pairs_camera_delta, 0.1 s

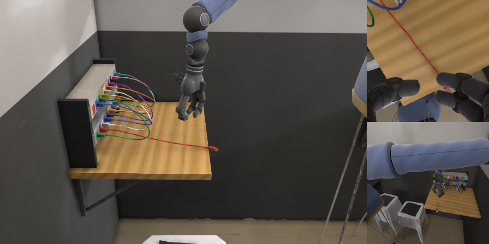R 21 -20 1221, -10 88 46, 53 -34 78, 23, tips 0 -23 159, 15 22 160, -15 22 161. Base. Camera 1557, 1 -88 -47

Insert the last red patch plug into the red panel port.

position x=+39 y=+38 z=+26 rotation rx=-1.2 ry=-14.7 rz=-5.4 grip=-1 thumb thumb_x=+0 thumb_y=+0 thumb_z=+0 index index_x=+0 index_y=+1 index_z=+0 middle middle_x=+0 middle_y=+0 middle_z=+0 | base forward=+0 left=+0 turn_left=+0.0
